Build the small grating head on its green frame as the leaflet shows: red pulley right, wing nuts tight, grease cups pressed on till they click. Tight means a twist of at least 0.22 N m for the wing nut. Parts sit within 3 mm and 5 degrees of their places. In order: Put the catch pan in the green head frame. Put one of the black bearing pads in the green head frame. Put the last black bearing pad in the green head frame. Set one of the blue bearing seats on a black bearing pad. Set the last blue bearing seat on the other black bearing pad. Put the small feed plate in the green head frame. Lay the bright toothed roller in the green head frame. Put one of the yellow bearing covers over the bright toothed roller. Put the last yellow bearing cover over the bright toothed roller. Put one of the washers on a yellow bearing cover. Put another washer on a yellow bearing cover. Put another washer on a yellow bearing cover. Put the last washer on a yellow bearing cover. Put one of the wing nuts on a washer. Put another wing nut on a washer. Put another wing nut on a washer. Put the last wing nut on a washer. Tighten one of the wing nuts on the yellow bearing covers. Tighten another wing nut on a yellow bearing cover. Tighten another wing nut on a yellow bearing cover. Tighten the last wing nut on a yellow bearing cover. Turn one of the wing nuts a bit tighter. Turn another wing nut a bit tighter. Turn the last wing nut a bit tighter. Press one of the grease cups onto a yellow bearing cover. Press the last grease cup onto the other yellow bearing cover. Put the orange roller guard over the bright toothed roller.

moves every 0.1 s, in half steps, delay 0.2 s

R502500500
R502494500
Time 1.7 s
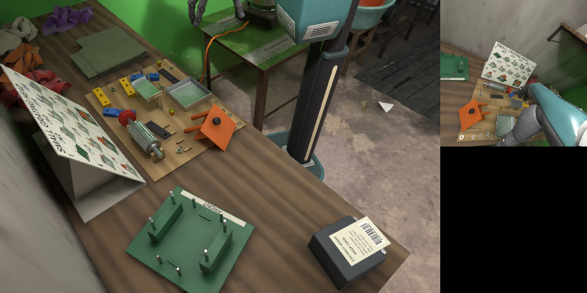C550 R498594433500600499404500472096t515488623i521606624m504606625r487607622l472604602e479559511

R504484500e500484500
R504474500e498474500
R504476498e498476500
hold
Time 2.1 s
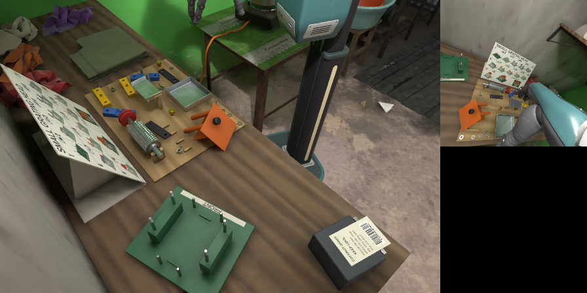C550 R498591434500600499404500472096t515488623i521606624m504606625r487607622l472604602e479558511

hold
R502500500
hold
hold
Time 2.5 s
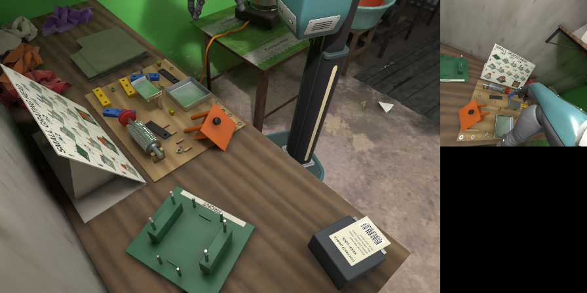C550 R498589433500600499404500472096t515488623i521606624m504606625r487607622l472604602e479555511

B500500502
B501501507
B501503514
B502504523
B502506531
B503507538
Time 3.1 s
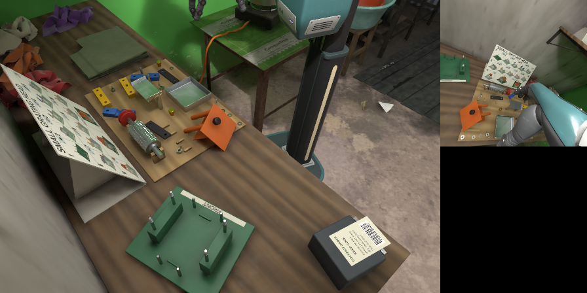C550 R499589432500600499405500470096t515488623i521606624m504606625r487607622l472604602e479555509

B504508544
B504509551
B505511557
B505512563
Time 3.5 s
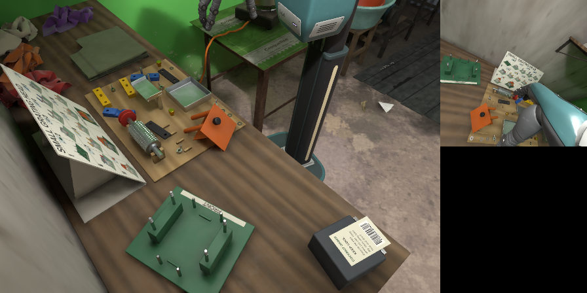C550 R506589420500600499408500460096t515488623i521606624m504606625r487607622l472604602e478555495

B505513567
B505513572
B506514576
B506515579
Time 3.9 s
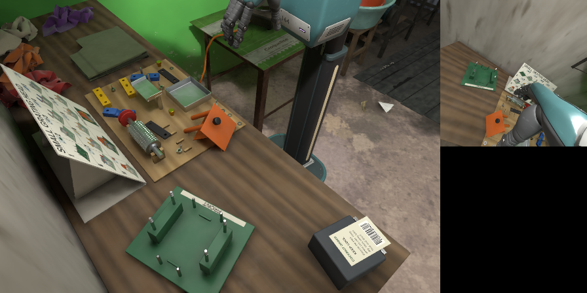C550 R521589404500600499417500444096t515488623i521606624m504606625r487607622l472604602e480555472

B506516581
B506516583
B506516584
B506515584
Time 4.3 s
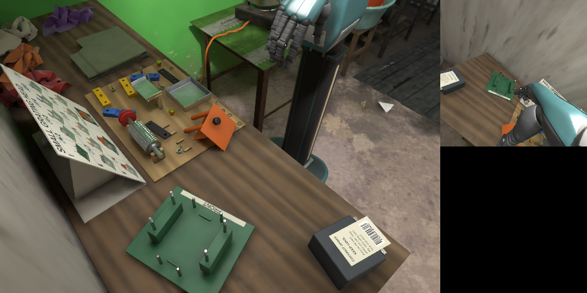C550 R544589387500600499433500426096t515488623i521606624m504606625r487607622l472604602e488555443

B506515584
B506515583
B506516581
B506515578
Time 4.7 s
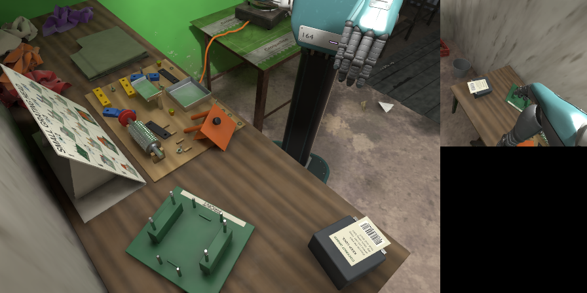C550 R573589375500600500454500411096t515488623i521606624m504606625r487607622l472604602e505554416

B506514575
B505513571
B505512566
B505511560
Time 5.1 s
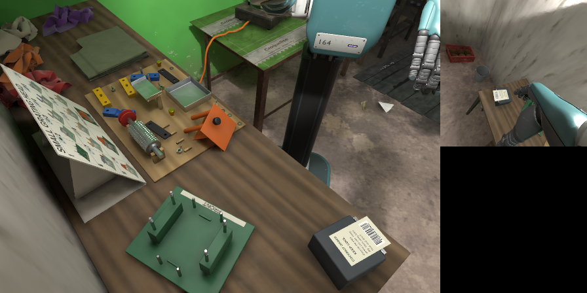C550 R602589371500600500476500403096t515488623i521606624m504606625r487607622l472604602e526554395

B505510555
B504509549
B503508543
B503507535
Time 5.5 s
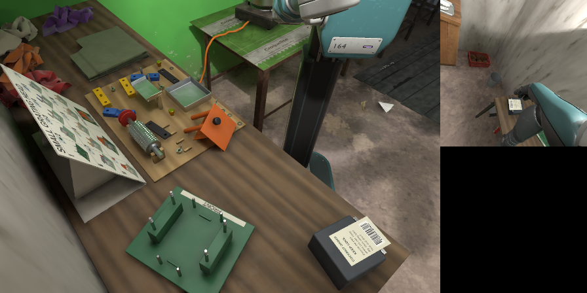C550 R625589373501600500494500400096t515488623i521606624m504606625r487607622l472604602e545554382

B502505528
B502504520
B501502513
hold
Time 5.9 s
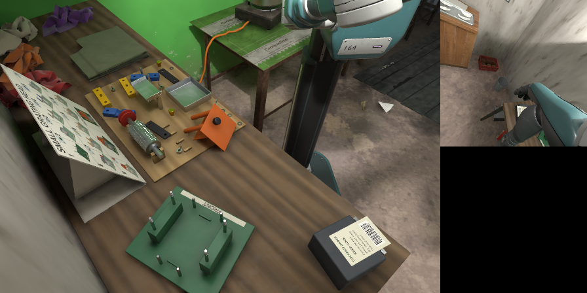C550 R638589376500600500505500400096t515488623i521606624m504606625r487607622l472604602e558554376

hold
hold
B500500501
R504500502500500498500
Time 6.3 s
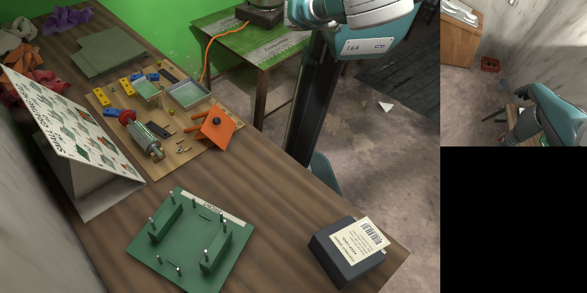C550 R640589377501600500507500400096t515488623i521606624m504606625r487607622l472604602e561555375

R506500504502502496500
R508498506504504492500e502514492
R512498506506506486500e504522488
R516498506506508484500e504526486
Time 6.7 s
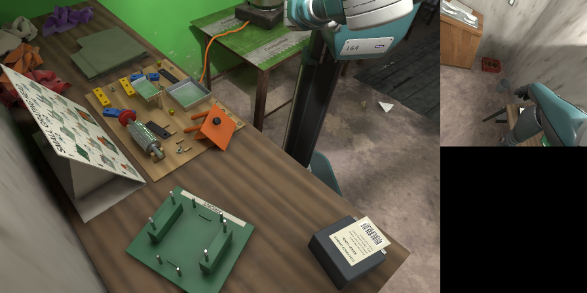C550 R641589377502600501507500400096t515488623i521606624m504606625r487607622l472604602e561555375

R518498506507510480500e504530486
R520496507511512476500e502536484
R520494505513514472500e502542482
R520490503515518470500e506546482
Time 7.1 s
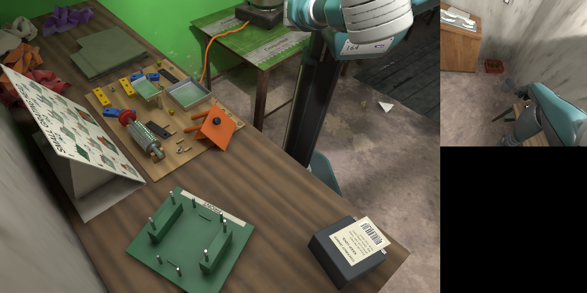C550 R644589378514599505502505400096t515488623i521606624m504606625r487607622l472604602e562560372

R522488503519520466500e506552482
R522486499523522463500e506558482
R518486496527526461500e506566482
R516484490531532457500e506570484
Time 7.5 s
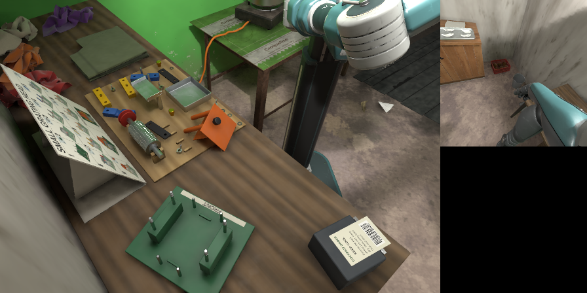C550 R650587379538592513492517402096t515488623i521606624m504606625r487607622l472604602e563569369

R512482484535534455500e504576486
R507480476539538455500e508582490
R499480468545542455500e508586494
R491482464553546453500
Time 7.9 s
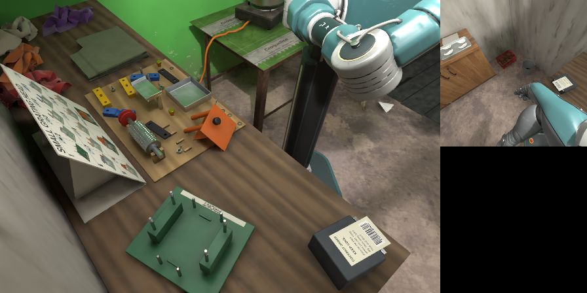C550 R654582376567571520480544412096t515488623i521606624m504606625r487607622l472604602e564584365

R479482463559548452500e500590502
R465484465567546456500e506592508
R455486475573540460500e498580510
R448482489575534464500e492566510
